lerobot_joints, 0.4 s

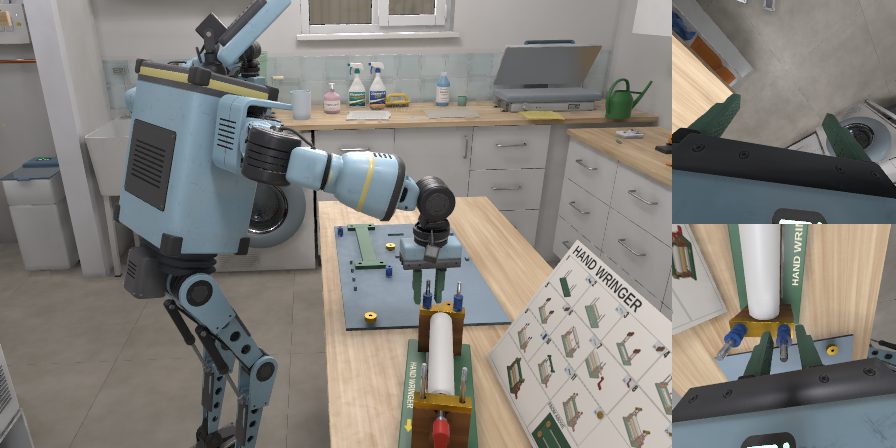R joints 94 127 -95 90 -82 74 89, 76 -747 142, -1 -1 -100, -79 61 0, 31. L joints 122 63 -79 117 -73 108 -122, 388 304 335, 0 0 -100, 0 100 0, 110. Torso joints 471. Base. Camera -684 -1320 689, 62 69 -38, 74 -67 -1
{"right_j1.pos": 94.0, "right_j2.pos": 127.2, "right_j3.pos": -95.1, "right_j4.pos": 89.6, "right_j5.pos": -81.9, "right_j6.pos": 74.0, "right_j7.pos": 88.9, "right_grip.pos": 28, "left_j1.pos": 122.2, "left_j2.pos": 62.7, "left_j3.pos": -78.9, "left_j4.pos": 117.3, "left_j5.pos": -72.5, "left_j6.pos": 108.1, "left_j7.pos": -121.9, "left_grip.pos": 100, "t1.pos": 471.2, "forward.pos": 0.0, "left.pos": 0.0, "turn_left.pos": 0.0}

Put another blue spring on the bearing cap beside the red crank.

{"right_j1.pos": 92.8, "right_j2.pos": 128.6, "right_j3.pos": -88.9, "right_j4.pos": 90.0, "right_j5.pos": -81.0, "right_j6.pos": 79.3, "right_j7.pos": 88.7, "right_grip.pos": 28, "left_j1.pos": 122.5, "left_j2.pos": 62.7, "left_j3.pos": -78.7, "left_j4.pos": 117.4, "left_j5.pos": -72.4, "left_j6.pos": 108.3, "left_j7.pos": -121.9, "left_grip.pos": 100, "t1.pos": 470.2, "forward.pos": 0.0, "left.pos": -0.1, "turn_left.pos": 0.0}
